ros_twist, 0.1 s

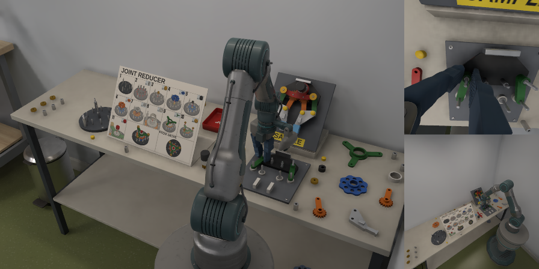R 494 163 883, 1 -1 -100, -3 -100 1, 17. Base. Camera -568 -525 1911, 59 56 -59, 66 -75 -5

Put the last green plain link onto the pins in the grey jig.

twist: {linear: {x: 0.004, y: 0.002, z: -0.002}, angular: {x: -0.05, y: 0.01, z: 0.00}}
gripper: {position: 0.027}
cmd_vel: {linear: {x: 0.000, y: 0.000}, angular: {z: 0.00}}
